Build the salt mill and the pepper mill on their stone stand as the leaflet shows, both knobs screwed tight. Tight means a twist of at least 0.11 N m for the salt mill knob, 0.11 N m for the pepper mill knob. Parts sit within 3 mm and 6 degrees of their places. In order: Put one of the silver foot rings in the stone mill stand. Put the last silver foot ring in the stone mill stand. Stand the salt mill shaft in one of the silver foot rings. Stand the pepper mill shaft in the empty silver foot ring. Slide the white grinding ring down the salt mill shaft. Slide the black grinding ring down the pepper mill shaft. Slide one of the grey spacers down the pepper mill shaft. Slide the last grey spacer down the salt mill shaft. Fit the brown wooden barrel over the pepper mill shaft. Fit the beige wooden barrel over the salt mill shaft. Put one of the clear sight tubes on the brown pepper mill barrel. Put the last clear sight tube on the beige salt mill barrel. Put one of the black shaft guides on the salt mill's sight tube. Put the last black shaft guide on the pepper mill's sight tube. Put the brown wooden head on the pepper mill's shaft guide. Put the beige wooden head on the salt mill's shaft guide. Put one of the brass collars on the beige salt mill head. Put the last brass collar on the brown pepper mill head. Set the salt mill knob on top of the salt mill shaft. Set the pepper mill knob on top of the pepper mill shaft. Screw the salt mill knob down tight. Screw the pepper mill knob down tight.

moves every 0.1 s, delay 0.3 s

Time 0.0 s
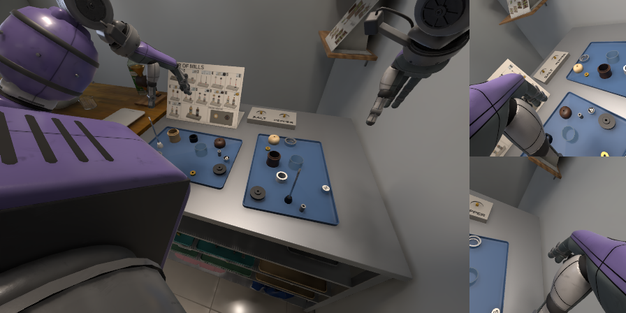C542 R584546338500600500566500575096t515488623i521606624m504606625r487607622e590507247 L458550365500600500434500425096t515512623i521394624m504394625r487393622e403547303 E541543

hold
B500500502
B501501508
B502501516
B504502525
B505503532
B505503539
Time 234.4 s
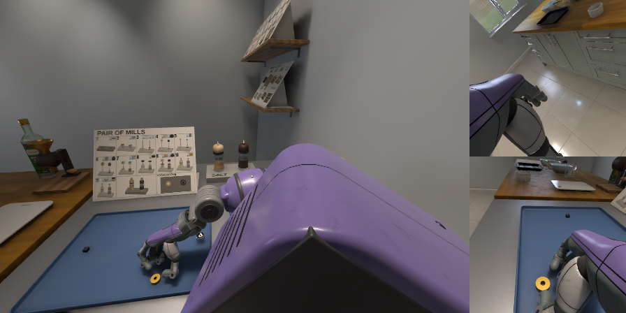C523 R454610316486589456405500531020t516522607i517571608m506544574r490540567e558553338 L409554123500600500596500471096t515512623i521394624m504394625r487393622e475564106 E427524

R499505498t500503500i500498500r500500499
R499503499t500500501i499503501m500500501r500500502
Rr500500501
R500501500i500502500
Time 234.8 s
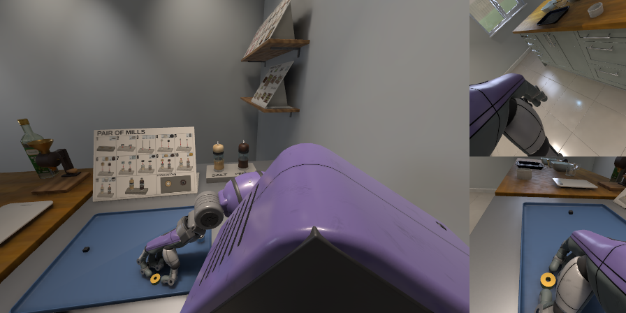C523 R454613314486589456405500531018t516523606i517568607m506544573r490540565e556553339 L409554123500600500596500471096t515512623i521394624m504394625r487393622e475564106 E427524

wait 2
Rt501505500i501494500
Rt501511500i501489501
Rt500503499i500498499
Rt500504499i500498499m500500497r500500497
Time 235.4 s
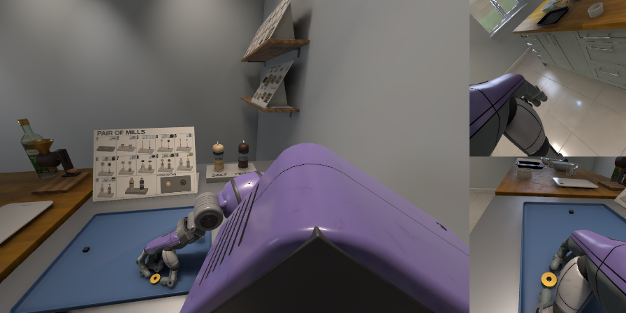C523 R453613314486589456405500531018t517524606i517569607m506544574r490540566e555553339 L409554123500600500596500471096t515512623i521394624m504394625r487393622e475564106 E427524

Rt500502498i500499498
R500500500t500502499i500498499m500500497r500500497
Rt500502500i500498500m500500497r500500497
Ri500499500m500500497
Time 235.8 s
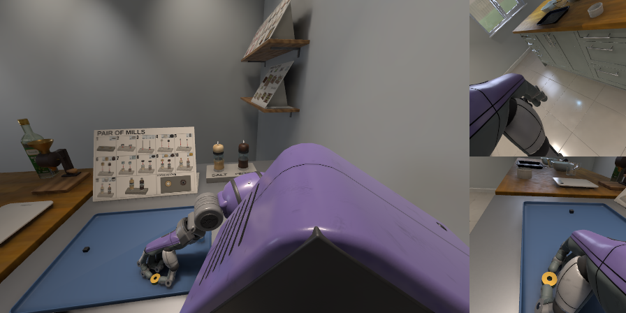C523 R453613314486589456405500531010t518529606i518564607m506544572r490540564e555553339 L409555123500600500596500471096t515512623i521394624m504394625r487393622e475564106 E427524

Rm500500497r500501498
hold
Ri500498500
hold
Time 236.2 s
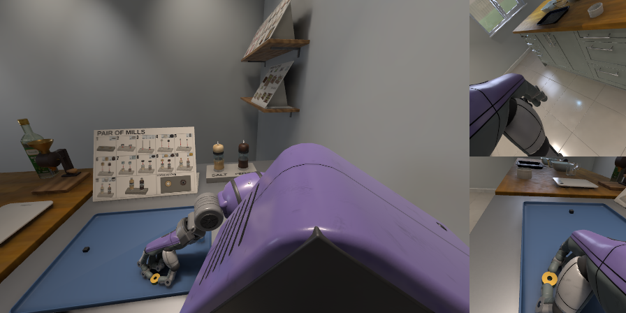C523 R453613314486589456405500531008t517531606i518564607m506544568r490541561e555553339 L409554123500600500596500471096t515512623i521394624m504394625r487393622e475564106 E427524

Rt500502500
Rm500500501
R500497500
R500493500
R500490500
R500489500
R501488506
R504489514
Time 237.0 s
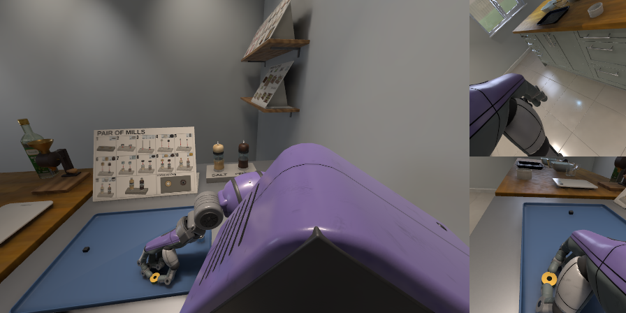C523 R453611314486589456405500531007t517531607i518563608m506544568r490541560e556553338 L409554123500600500596500471096t515512623i521394624m504394625r487393622e475564106 E427524

R507488524500502500500
R510486534500504500500
R512485542500507500500e514502491
R513484546500510500500e513503491
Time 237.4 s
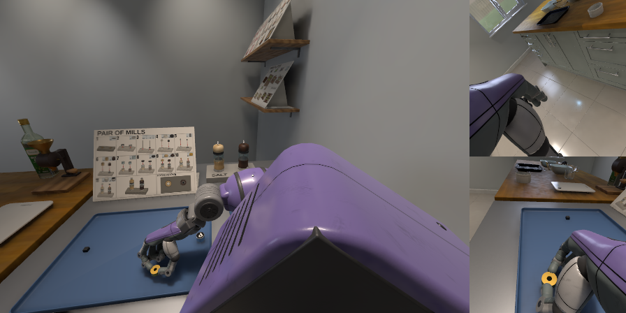C523 R454607317486589456405500531007t517531607i518563608m506544568r490541560e558554337 L409554123500600500596500471096t515512623i521394624m504394625r487393622e475564106 E427524

R514484547500514500500e512506490
R513484544500516500500e510503492
R513485542500518499500e508501494
R513486540500518499500t501503499i501497499e506502495
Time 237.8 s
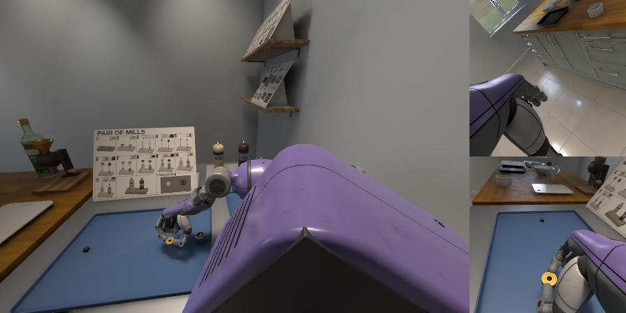C523 R459601334481589458409500541007t517531607i518563608m506544568r490541560e564556333 L409554123500600500596500471096t515512623i521394624m504394625r487393622e475564106 E427524

R512486539500519500500m500500499e505501496
R511487537501518500500t501504498m500500498r500501499
R511487537501518500500
R511486537500518500500t500503499i500497499
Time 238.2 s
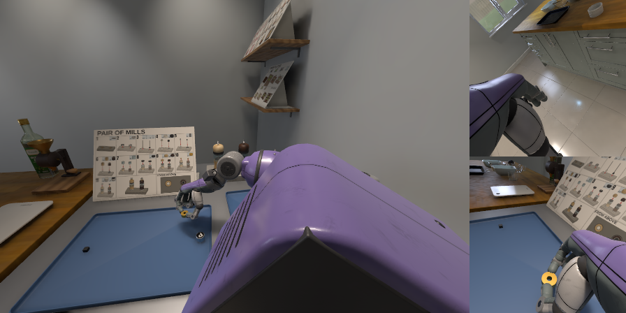C523 R465593354470588464424500565007t518531607i518563608m506544568r490541560e568557330 L409554123500600500596500471096t515512623i521394624m504394625r487393622e475564106 E427524

R512487537500519500500t500502500
R511487537501519500500m500500501r500499501
R511486537501518499500t500502499
R510486537500518499500e494491507
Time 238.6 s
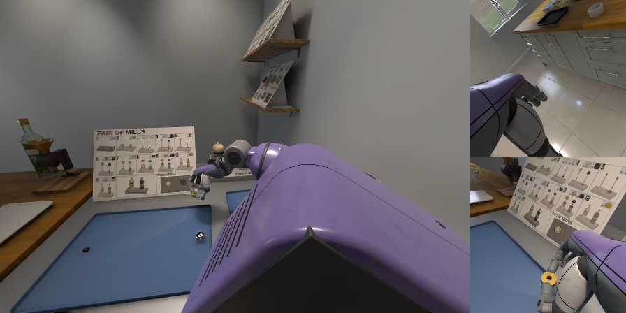C523 R469587371461588474444501583007t518532606i518563608m506544566r490542559e568557330 L409554123500600500596500471096t515512623i521394624m504394625r487393622e475564106 E427524

R511486538500518500500t500503498
R511487537501518500500t500504498i500496498m500501499r500501499
R511487537501519500500r500501498
R510486537500519500500i501496498m500501498
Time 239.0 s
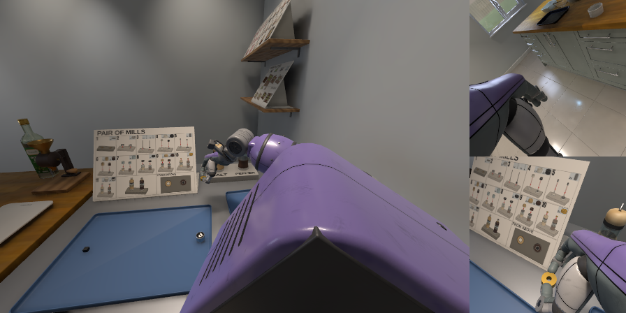C523 R474582386457589484466501594007t518531607i518563608m506544567r490541560e566555332 L409554123500600500596500471096t515512623i521394624m504394625r487393622e475564106 E427524

R510486536500518500500r500500498
R510487537501518499500
R511487538501518499500
R511485540501518500500
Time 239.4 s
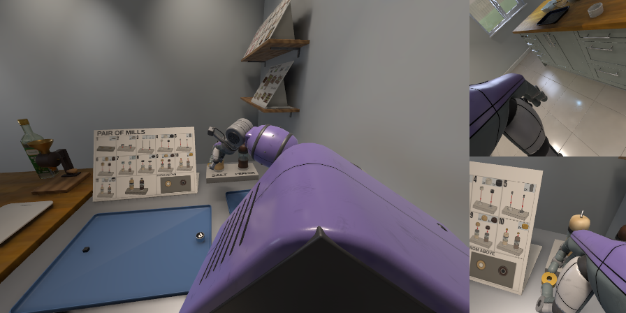C523 R479576404453588497496501600007t518531606i518563608m506545566r490542558e560552337 L409555123500600500596500471096t515512623i521394624m504394625r487393622e475564106 E427524

R511484543501517500500
R512485545500515499500
R511486545500513499500
R507488541501509500500
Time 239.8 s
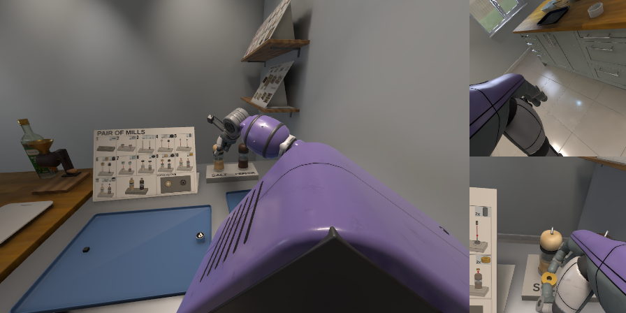C523 R483570420454589509519501598007t518531606i518563608m506545565r490542557e554548341 L409555123500600500596500471096t515512623i521394624m504394625r487393622e475564106 E427524

R503492536501505500500
R499497529
R495500520501501499500
R494502510
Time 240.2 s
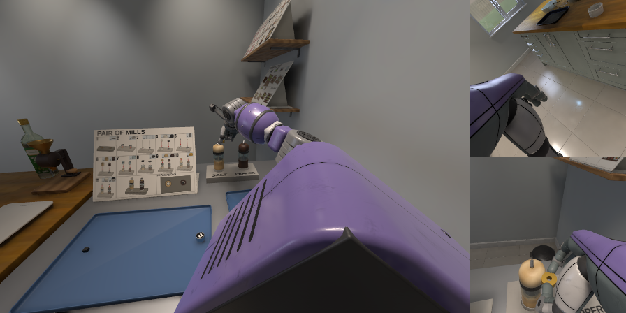C523 R487564438457589516537501593007t518531606i518563608m506545565r490542557e540539346 L409555123500600500596500471096t515512623i521394624m504394625r487393622e475564106 E427524

R495503504
R498502502501501500500t500503500i500497499
Rt500502500m500499501r500500501
Rm500499502r500500502
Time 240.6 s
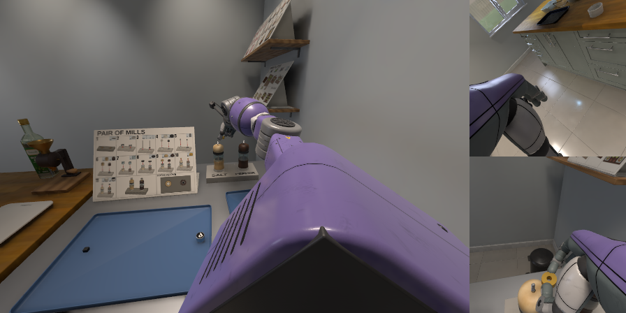C523 R486564447457589517539501592007t518531606i518563608m506545565r490542557e527532348 L409555123500600500596500471096t515512623i521394624m504394625r487393622e475564106 E427524

hold
Rr500500502
hold
R498500500
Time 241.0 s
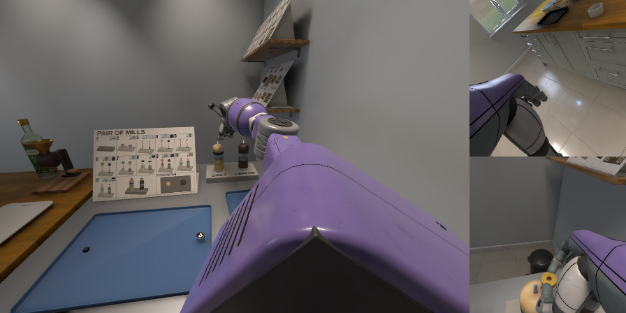C523 R486564448458589518540500592007t518531607i518563608m506544567r490542559e527532348 L409555123500600500596500471096t515512623i521394624m504394625r487393622e475564106 E427524

R495501500499500501500
R492501501498500502500
R490502501498500503500
R491502501
R495503501499500501500
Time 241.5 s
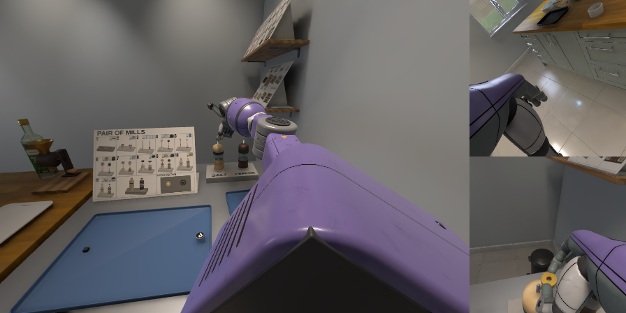C523 R484565448457588517540502592007t518531607i518563608m506544567r490542560e526532348 L409555123500600500596500471096t515512623i521394624m504394625r487393622e475564106 E427524

R497504501
R499505500
R500505500
R501505500
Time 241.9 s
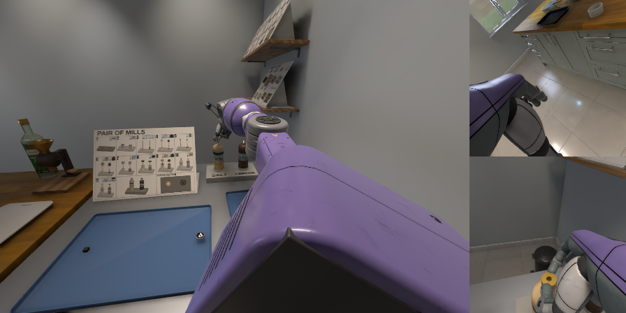C523 R481566448454587516540505592007t518531607i518563608m506544567r490542560e521531348 L409555123500600500596500471096t515512623i521394624m504394625r487393622e475564106 E427524

R501504500
hold
hold
hold
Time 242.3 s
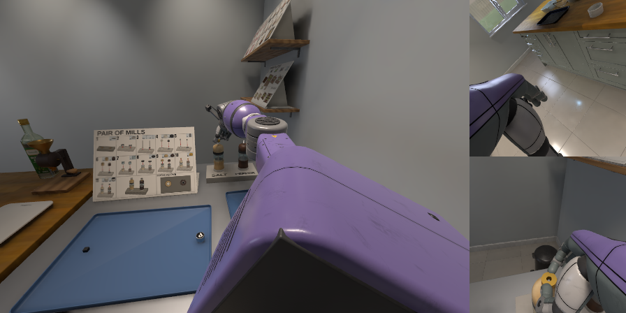C523 R481568448454588516540504592007t518531607i518563608m506544567r490542560e521532348 L409555123500600500596500471096t515512623i521394624m504394625r487393622e475564106 E427524

R500505500499500500500
R500509500
R499509500
R500507499
R500505499
